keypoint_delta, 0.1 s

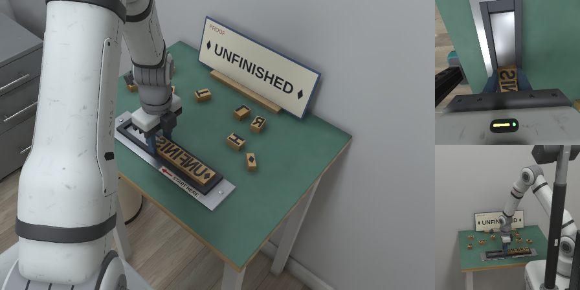R -103 716 629, 0 100 1, 64 0 77, 39. Camera 745, 4 75 66, 100 -5 0

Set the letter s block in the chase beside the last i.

R501500500490500487509500510
